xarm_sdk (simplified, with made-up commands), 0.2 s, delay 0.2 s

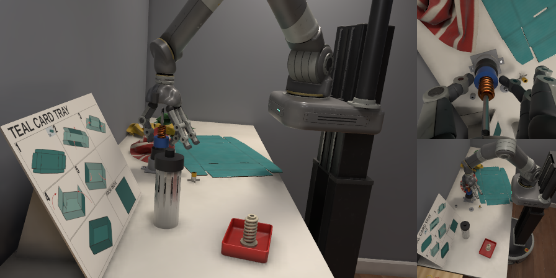R 518 4 110, 0 0 -100, -92 38 0, 54, tips 0 -39 176, 30 108 170, 0 38 178, -30 105 172. Camera 456 1182 405, -7 -97 -24, -100 6 8
arm.set_servo_cartesian([518.0, 4.0, 109.9, -179.9, 0.0, -112.5])
arm.set_gripper_position(300)
arm.move_thumb(0.0, -39.2, 175.5)
arm.move_index(30.3, 108.3, 170.1)
arm.move_middle(0.0, 37.8, 177.8)
arm.move_ring(-30.3, 105.3, 172.1)

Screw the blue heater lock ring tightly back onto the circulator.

arm.set_servo_cartesian([518.1, 3.4, 110.1, -180.0, 0.0, -64.6])
arm.set_gripper_position(313)
arm.move_thumb(0.0, -40.4, 175.5)
arm.move_index(30.3, 118.9, 162.0)
arm.move_ring(-30.3, 123.1, 158.6)
